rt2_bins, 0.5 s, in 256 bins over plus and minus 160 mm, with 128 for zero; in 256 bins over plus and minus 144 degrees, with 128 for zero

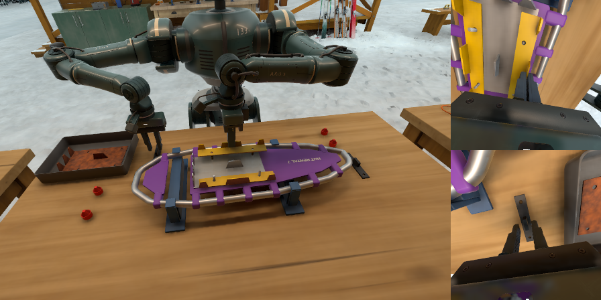R 302 -273 40, 0 1 -100, 0 -100 -1, 24. L 417 -18 114, 0 -2 -100, -100 0 0, 2. Base. Camera 917 -69 501, -77 5 -64, 10 99 -4

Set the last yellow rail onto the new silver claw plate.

0 128 128 118 128 128 128 200 128 128 118 128 128 128 254 128 128 128
